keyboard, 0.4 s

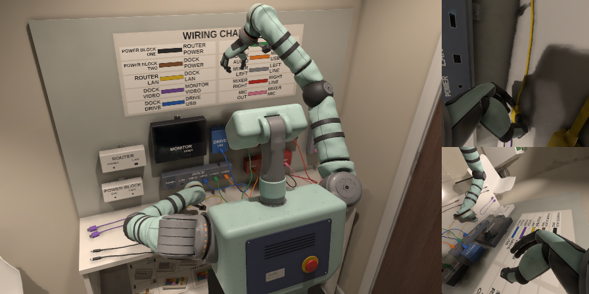R 53 301 1119, 13 84 52, -98 19 -6, 31, tips 13 17 105, 17 61 105, 4 61 105. L -217 920 1083, -54 82 -21, 37 0 -93, 5, tips 15 -26 90, 15 -52 92, 5 -37 62. Base. Camera 921, 0 48 88, 100 -1 0

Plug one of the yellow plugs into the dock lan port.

L> x5 thumb 0 -8 -5 index 1 7 -6 middle 0 0 -3
